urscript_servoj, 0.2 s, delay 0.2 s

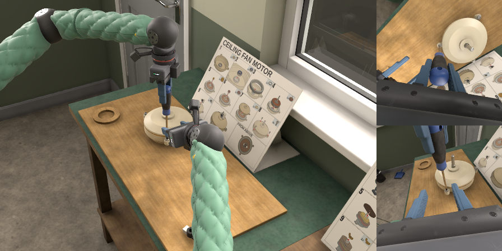R joints 78 48 -69 111 -58 46 -39, 735 -26 163, 2 91 -41, 100 -3 0, 52. L joints 105 32 -85 99 -75 101 -161, 751 57 224, 0 0 -100, 76 65 0, 32. Torso joints 456. Base. Camera 259 -941 936, 40 70 -60, 87 -50 0
servoj([1.3568, 0.8375, -1.2028, 1.9344, -1.0157, 0.8095, -0.6763]) # right
rq_move(135) # right
servoj([1.8365, 0.5656, -1.4779, 1.7297, -1.3174, 1.7563, -2.8125]) # left
rq_move(180) # left
set_torso([0.456])
set_base([0.000, 0.000, 0.0000])

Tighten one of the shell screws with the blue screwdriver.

servoj([1.8491, 0.5646, -1.4903, 1.7276, -1.3079, 1.7514, -2.6694]) # left
rq_move(202) # left
set_base([0.000, 0.000, 0.0001])
